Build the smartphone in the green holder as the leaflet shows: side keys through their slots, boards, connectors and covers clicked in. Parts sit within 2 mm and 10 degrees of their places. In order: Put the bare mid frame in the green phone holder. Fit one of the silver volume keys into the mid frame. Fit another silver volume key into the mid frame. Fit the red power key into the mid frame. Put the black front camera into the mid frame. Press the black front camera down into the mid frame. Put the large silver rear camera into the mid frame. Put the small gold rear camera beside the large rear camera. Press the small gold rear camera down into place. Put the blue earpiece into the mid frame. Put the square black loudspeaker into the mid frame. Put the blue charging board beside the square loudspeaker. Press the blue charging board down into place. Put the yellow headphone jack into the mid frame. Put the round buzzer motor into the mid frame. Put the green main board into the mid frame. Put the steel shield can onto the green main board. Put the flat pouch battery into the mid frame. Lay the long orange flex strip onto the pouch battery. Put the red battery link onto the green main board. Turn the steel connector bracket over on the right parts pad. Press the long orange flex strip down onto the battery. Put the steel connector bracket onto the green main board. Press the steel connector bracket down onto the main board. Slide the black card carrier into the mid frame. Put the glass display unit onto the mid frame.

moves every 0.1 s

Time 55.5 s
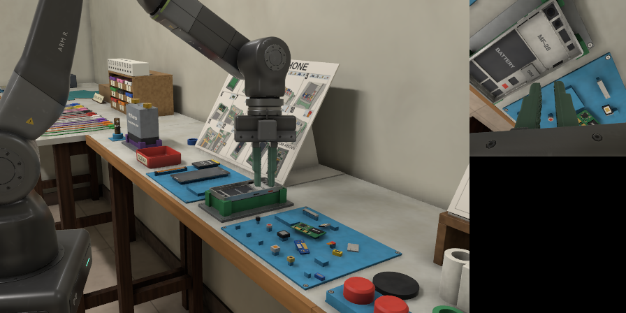C516 R510575454499598481600501498014e441459452

R496504473486542502500
R495504476487542505500
R496505480488540507500
R496506483490537508500
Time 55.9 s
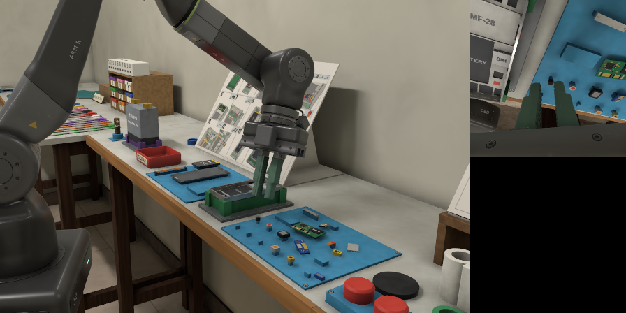C516 R508578443477592470580500440014e451465453

R496506489492532507500
R496505493494526506500
R497502496497515504500
hold
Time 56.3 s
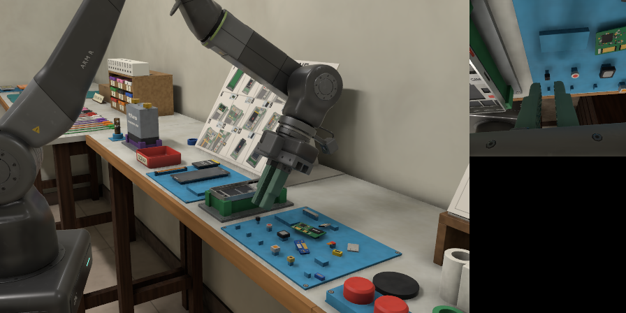C516 R507580440457587474552500414014e461471452

R499499500
hold
hold
hold
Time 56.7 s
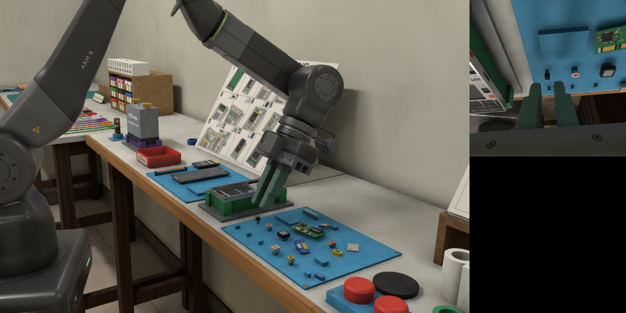C516 R507580440457587474552500414014e461471452

R496506498
R493511496
R494510496
R496506498
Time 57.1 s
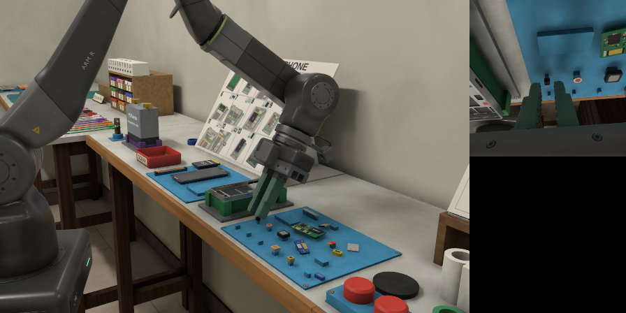C516 R505584439457587474552500414014e461471452

R498503499
hold
hold
R499499500500500500492
hold
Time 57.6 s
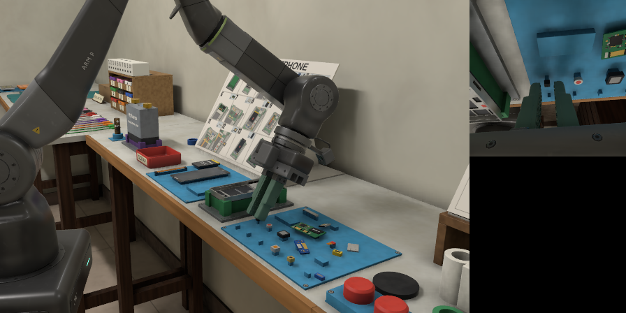C516 R505584439457587474552500414012e462471452

hold
hold
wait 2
R501497500
R503492503
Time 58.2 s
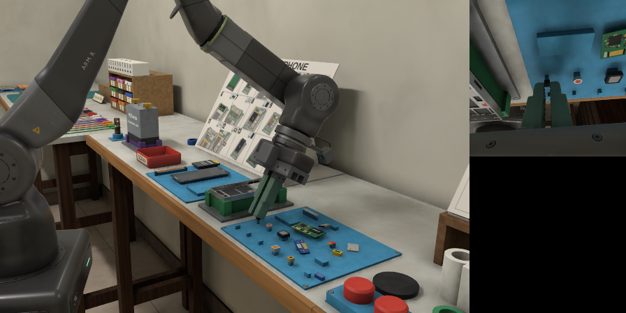C516 R506583439457587474552500414006e462471452

R507485509
R511480518
R514481533
R514485545
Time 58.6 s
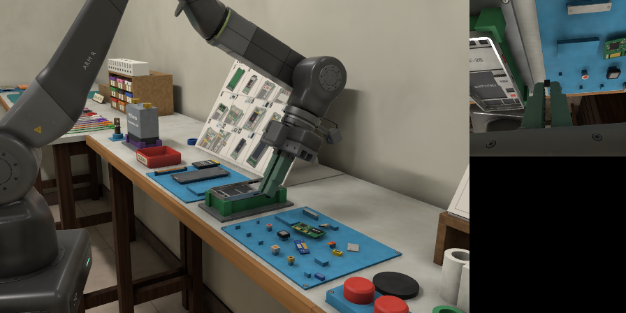C516 R511576450457587474552500414006e461471455

R511491546
R507497540
R503502530
R501504520
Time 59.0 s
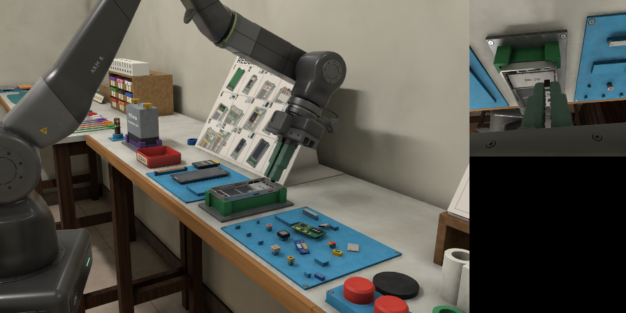C516 R514575465457587474552500414006e462475463

R500502509
hold
R499500499
hold
hold
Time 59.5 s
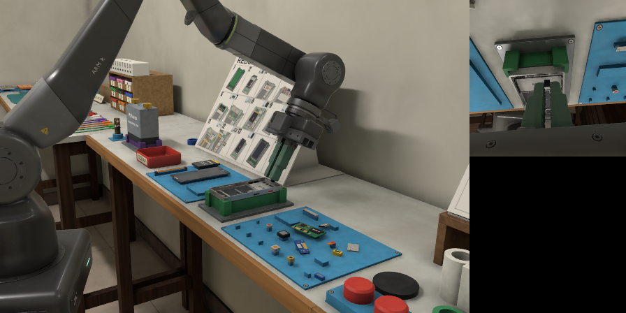C516 R514576467457587474552500414006e463475464

R500503499
R500507499
R499507499
R499504499
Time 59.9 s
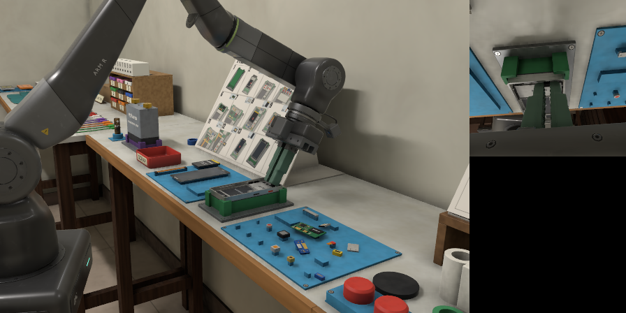C516 R514578467457587474552500414006e464476465

R499502499
R499501499500500500510
R499500500500500500505
hold
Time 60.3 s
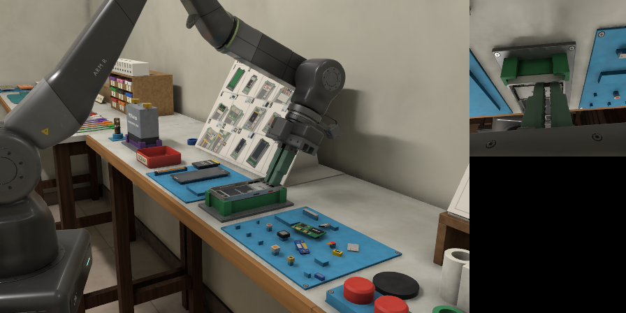C516 R514579467457587474552500414012e464477465

hold
R499499499500500499500
R499495499502500496500
R498492500504500493500
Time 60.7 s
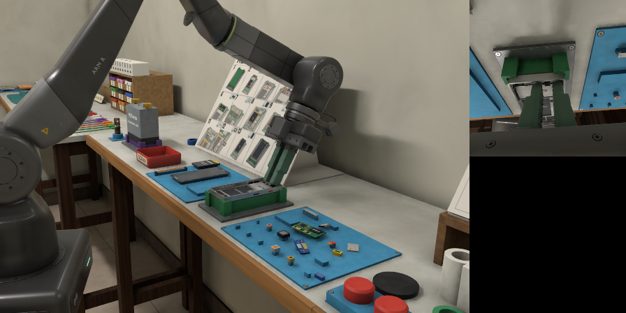C516 R514578467460589476552500414011e463475464

R493495508504500494500
R490500516
R493504512
R498506503
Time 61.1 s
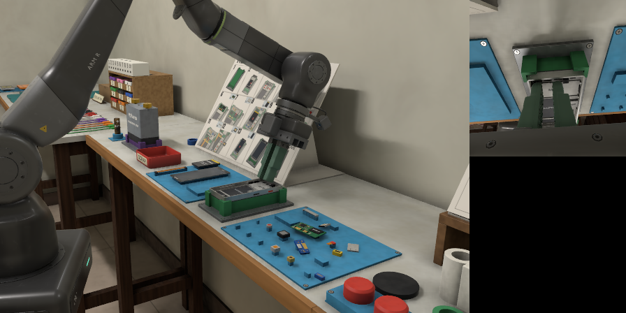C516 R511578471464591478552500414011e458473465

R501504497
R502501495
R502499495
R502500495
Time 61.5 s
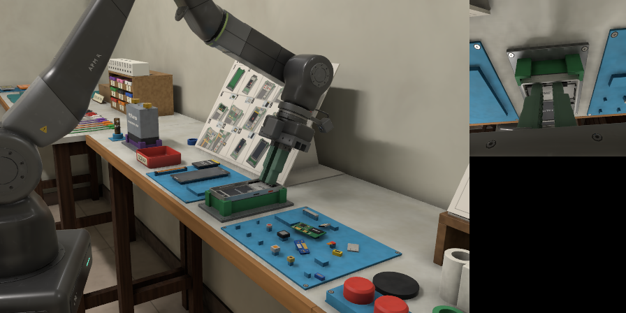C516 R512579470464591478552500414011e459473464

R501500496
R500499497
hold
R500499498
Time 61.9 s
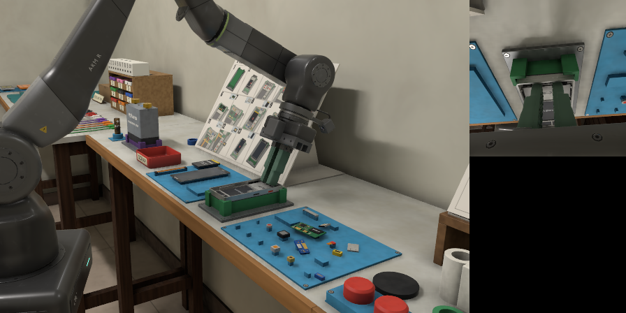C516 R513579469464591478552500414011e460473464

hold
hold
R499500500
R497500501
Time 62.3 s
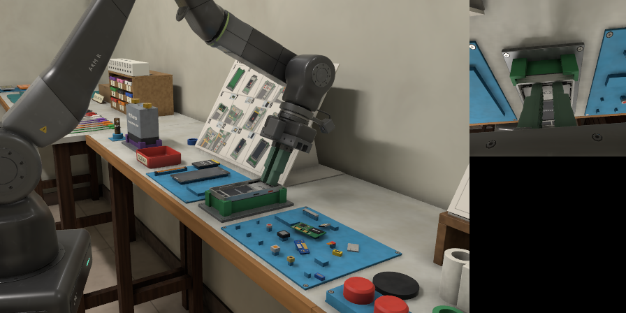C516 R513579469464591478552500414011e460473464

R494499499
R492497496
R497498492
R502499491
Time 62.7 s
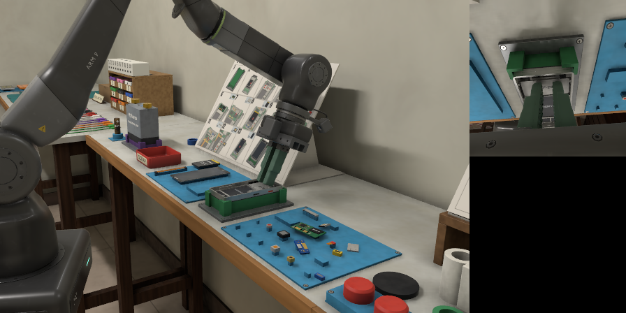C516 R511579467464591478552500414011e458472463

R504500494
R503500499
hold
R501500501
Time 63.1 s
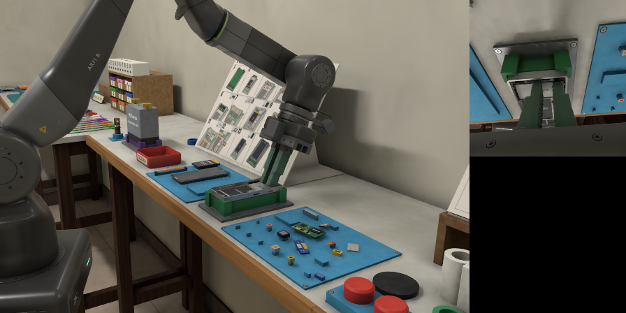C516 R512579466464591478552500414011e460473463

hold
R501500500
hold
hold
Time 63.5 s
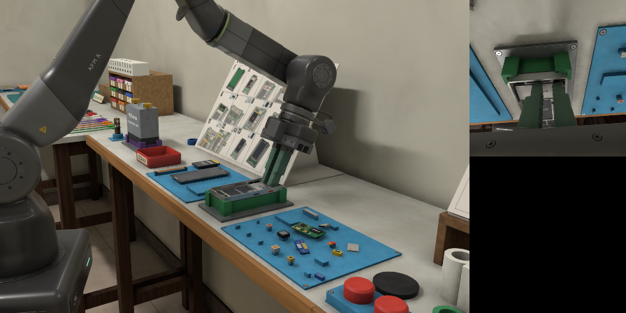C516 R513579467464591478552500414011e460473463

R498499499
R497498498501500498500
R498497499506500489500
R500496500512500480500
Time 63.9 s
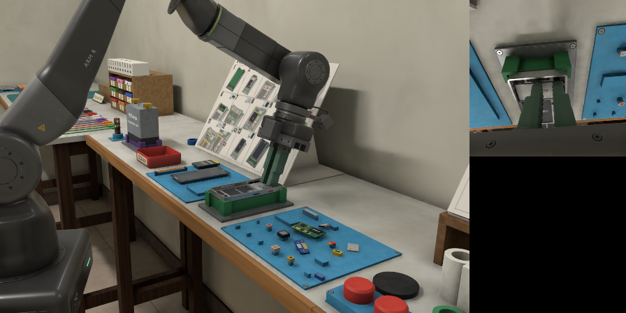C516 R513578467474595484552500414011e456470461

R502497501515500476500
R505501503514500477500
R504504503509500485500
R501504501
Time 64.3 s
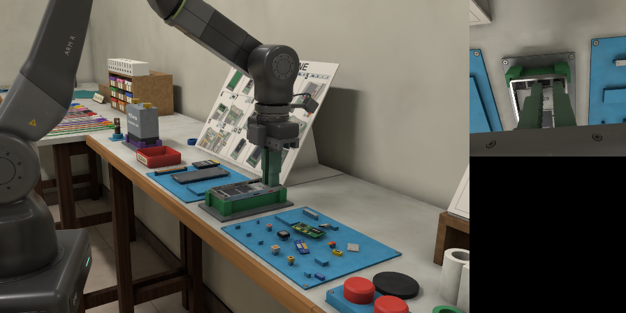C516 R514579467499600499551500414011e444461455

R500503500
hold
hold
R499496500
R499491498
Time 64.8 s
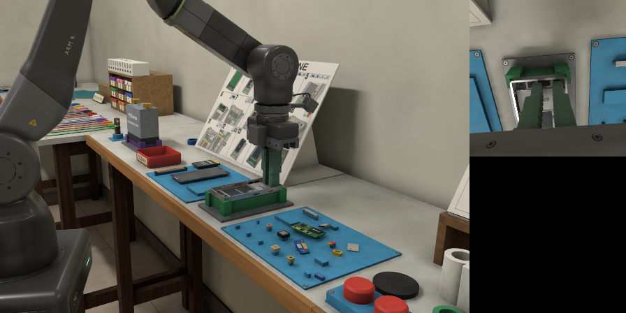C516 R514578467500600500552500414011e444461454

R499488487
R498489473500500500508
R496492458
R495495447
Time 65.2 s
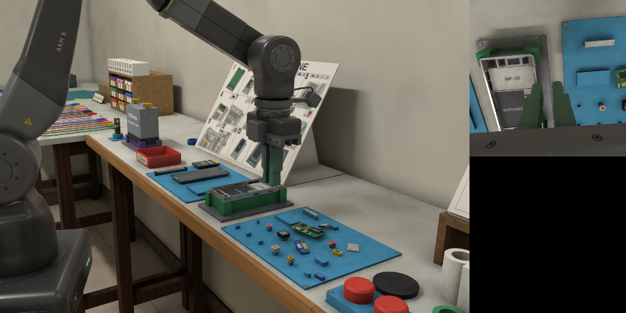C516 R513575454500600500552500414016e441459449

R495499441
R495501440
R495503441
R495505442
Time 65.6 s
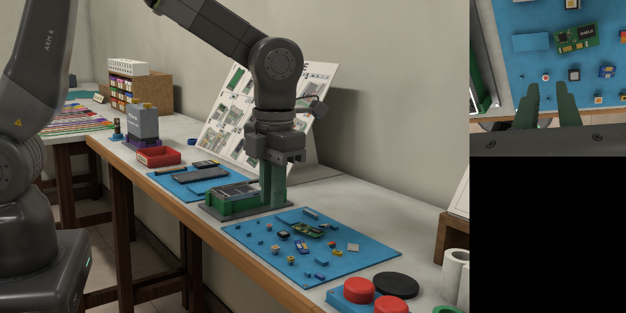C516 R511576428500600500552500414019e440458439

R496507448
R497508456
R497508468
R498508479
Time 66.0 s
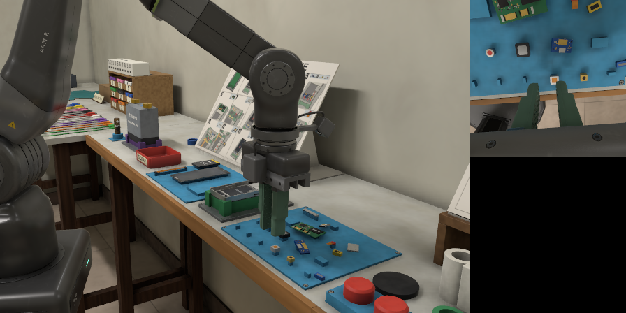C516 R510579411500600500552500414019e443459432

R499505490
hold
R499499500
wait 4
R500499501
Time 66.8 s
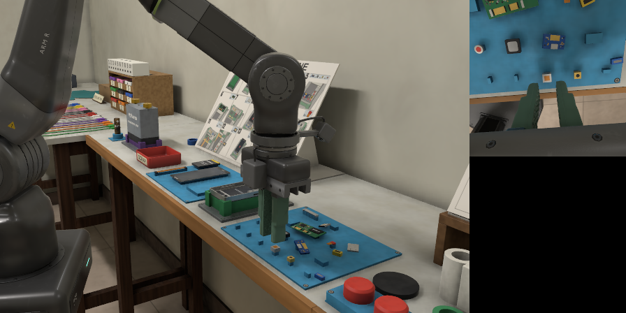C516 R510580409500600500552500414019e445460431

hold
R499500501
hold
hold
R499506500
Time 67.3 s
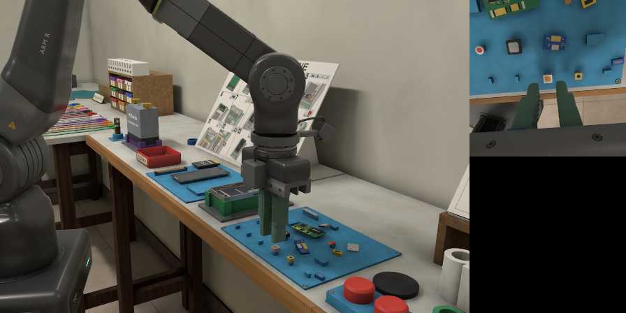C516 R510580410500600500552500414019e445460431

R499513500
R500512500
R499507500
hold
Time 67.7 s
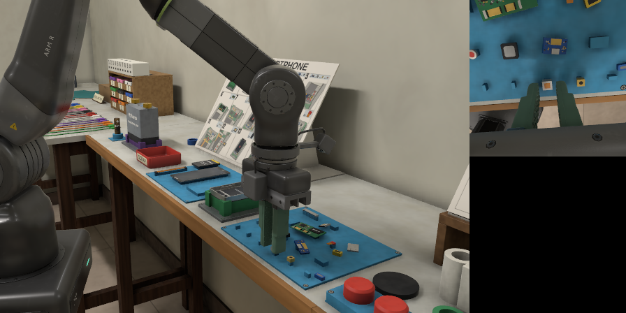C516 R510585410500600500552500414019e448461431

hold
R499500501500500500490
hold
hold
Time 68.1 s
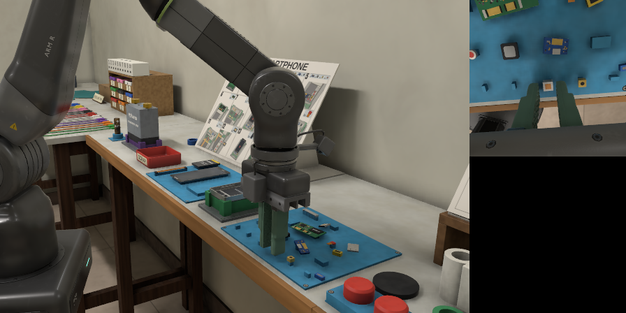C516 R510585410500600500552500414015e448461431

R499499500
hold
hold
R499494500
R499489502
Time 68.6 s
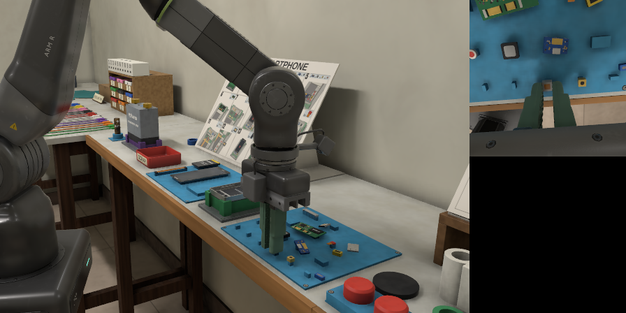C516 R510584410500600500552500414010e447461431

R500485513
R500483527
R500484544
R501487557
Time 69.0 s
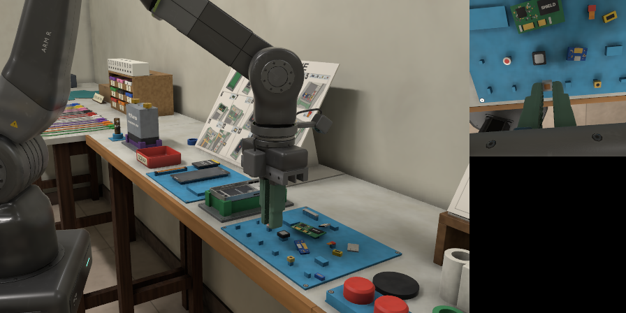C516 R511578421500600500551500414010e442458436

R501489563
R501492564
R501495564
R501497563
